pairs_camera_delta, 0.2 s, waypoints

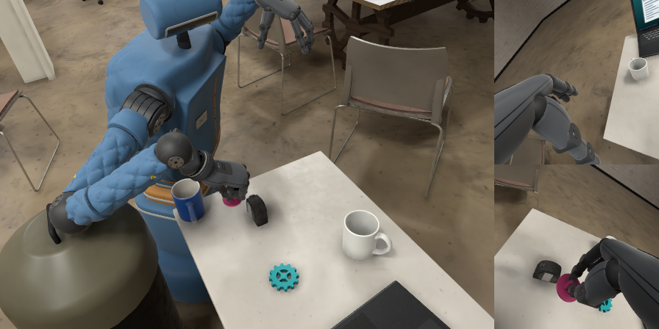R -33 71 934, 5 66 75, 98 -16 8, 0, tips 15 38 122, 24 55 124, 6 45 64, -13 42 57. L 89 -294 972, 11 75 65, -93 -15 32, 96, tips 17 13 122, 29 -106 123, 6 -107 125, -18 -107 121. Camera 815, -10 -75 -65

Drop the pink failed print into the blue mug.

R: position x=-4 y=-3 z=+3 rotation rx=-0.2 ry=-0.6 rz=-0.6 thumb thumb_x=+5 thumb_y=+12 thumb_z=-4 index index_x=-1 index_y=-11 index_z=-5 middle middle_x=+0 middle_y=+0 middle_z=+0 ring ring_x=+0 ring_y=+0 ring_z=+0 | L: position x=+0 y=+0 z=+1
